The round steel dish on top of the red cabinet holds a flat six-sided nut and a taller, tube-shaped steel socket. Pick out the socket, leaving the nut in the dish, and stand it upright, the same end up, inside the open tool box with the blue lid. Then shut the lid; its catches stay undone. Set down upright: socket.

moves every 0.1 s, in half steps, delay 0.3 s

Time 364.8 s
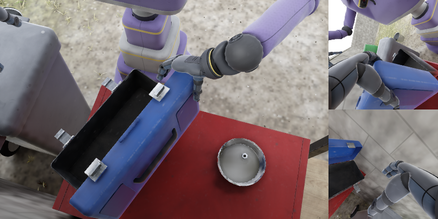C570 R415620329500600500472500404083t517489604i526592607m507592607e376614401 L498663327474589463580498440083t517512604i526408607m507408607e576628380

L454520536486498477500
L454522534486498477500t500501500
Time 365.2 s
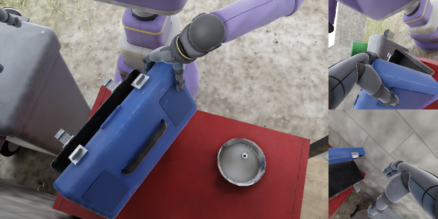C570 R415620329500600500472500404083t517489604i526592607m507592607e376614401 L489666333488588455579481442083t517510604i526408607m507408607e573628377

L460530528487498475500
L465532527486498477500
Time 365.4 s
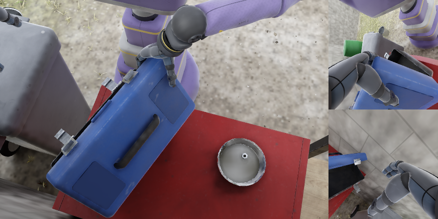C570 R415620329500600500472500404083t517489604i526592607m507592607e376614401 L485669336496587450577471443083t517510604i526408607m507408607e569628375

L467536526486498477500e447506476
L470538524488498478500
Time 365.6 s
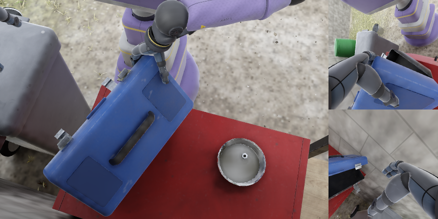C570 R415620329500600500472500404083t517489604i526592607m507592607e376614401 L480673340506583445573459446083t517511604i526408607m507408607e562629371

L472538523486498477500i500501500
L475540522486498477500
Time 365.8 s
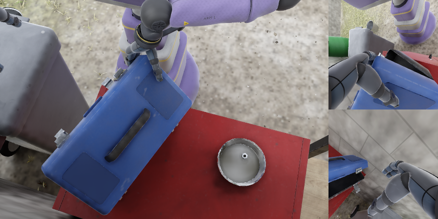C570 R415620329500600500472500404083t517489604i526592607m507592607e376614401 L477676342511580442571452448083t517511604i526408607m507408607e559630370

L475538520487500480500
L478536517487500480500m500501500
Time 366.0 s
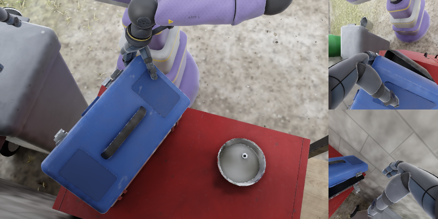C570 R415620329500600500472500404083t517489604i526592607m507592607e376614401 L474680344519576438567444451083t517511604i526407606m507407606e553630367

L481534515489500482500
L483530516489500486500
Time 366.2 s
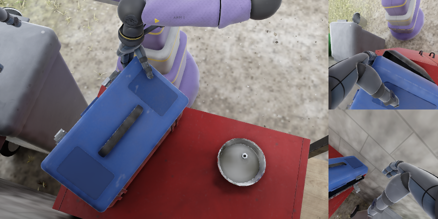C570 R415620329500600500472500404083t517489604i526592607m507592607e376614401 L471685346525571434562436455083t517511604i526408606m507408606e547632365

L482520518491500489500i500501500
L482510518492500491500
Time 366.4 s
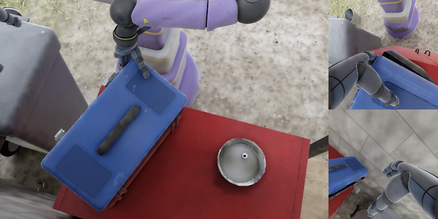C570 R415620329500600500472500404083t517489604i526592607m507592607e376614401 L469690348531564430556428459083t517511604i526408606m507408606e538635364

L483504514495500494500
L488506511
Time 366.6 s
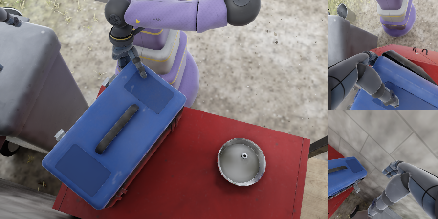C570 R415620329500600500472500404083t517489604i526592607m507592607e376614401 L467692349534560428553424462083t517511604i526408606m507408606e534637364

L488506511
L488506511i500502501
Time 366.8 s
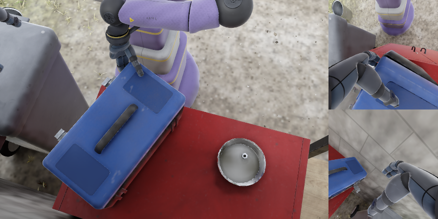C570 R415620329500600500472500404083t517489604i526592607m507592607e376614401 L465693350535558427551422463083t517511604i526407606m507407606e532637364

L486506512
L482502518503500503500i500498500
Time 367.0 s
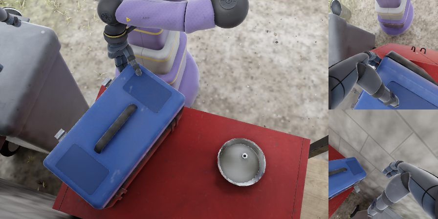C570 R415620329500600500472500404083t517489604i526592607m507592607e376614401 L464694351536558427551422463083t517511604i526408606m507408606e530638364

L478486525507500506500i500495499m500495499
L479466529507500511500m500493499
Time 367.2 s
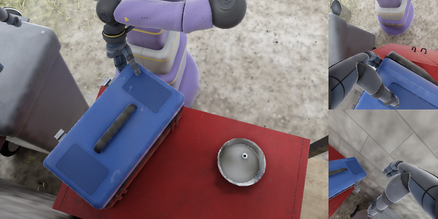C570 R415620329500600500472500404083t517489604i526592607m507592607e376614401 L463694352536558427551422463083t517511604i526412607m507412607e529638364

L494436527510500515500i500496499m500497499
L509414526513500519500i500499500
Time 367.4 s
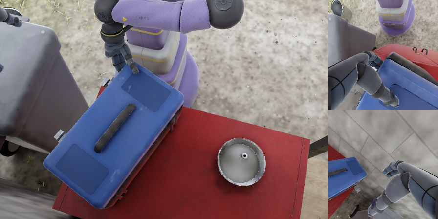C570 R415620329500600500472500404083t517489604i526592607m507592607e376614401 L461694353535559427552423462083t517511604i526413608m507413607e527639364

L517408522513500519500
L517416520512500516500e539462495
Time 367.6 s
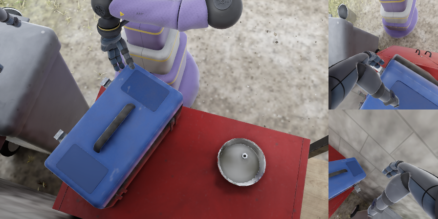C570 R414620329500600500472500404083t517489604i526592607m507592607e376614401 L459690356533563429555426460083t517511604i526408607m507408607e527638364

L514434517509500513500
L507454512506500508500
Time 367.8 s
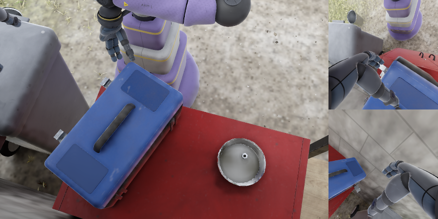C570 R415620329500600500472500404083t517489604i526592607m507592607e376614401 L460681359528569433560433456083t517511604i526407606m507407606e531635363

L503478509505500504500
L501490504
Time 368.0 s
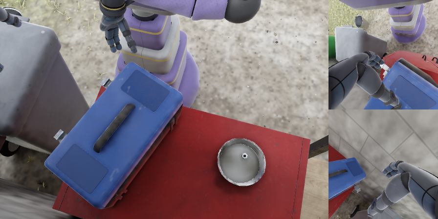C570 R415620329500600500472500404083t517489604i526592607m507592607e376614401 L462672361524573436564438454083t517511604i526407606m507407606e535631363

L499498502500500500500
L499498502
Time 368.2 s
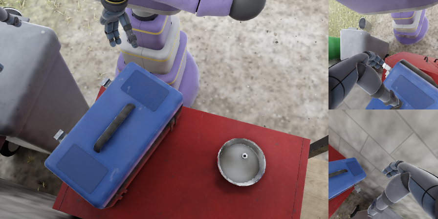C570 R415620329500600500472500404083t517489604i526592607m507592607e376614401 L462669362522575437565441452083t517511604i526407606m507407606e537629363

hold
hold
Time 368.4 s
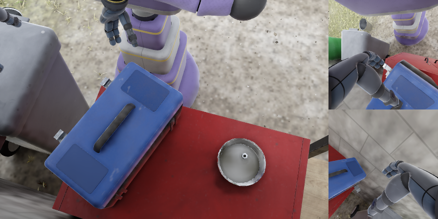C570 R415620329500600500472500404083t517489604i526592607m507592607e376614401 L463668362521575438565441452083t517511604i526407606m507407606e538629363

hold
hold
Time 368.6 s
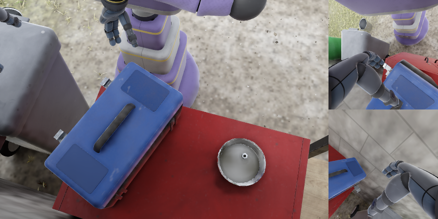C570 R415620329500600500472500404083t517489604i526592607m507592607e376614401 L463668362521575438565441452083t517511604i526407606m507407606e538629363

hold
hold
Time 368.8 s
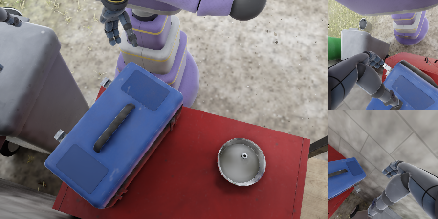C570 R415620329500600500472500404083t517489604i526592607m507592607e376614401 L463668362522575437565441452083t517511604i526407606m507407606e538629363

hold
hold
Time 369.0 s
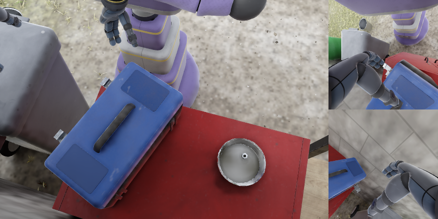C570 R415620329500600500472500404083t517489604i526592607m507592607e376614401 L463668362522575437565441452083t517511604i526407606m507407606e538629363

hold
hold
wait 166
done
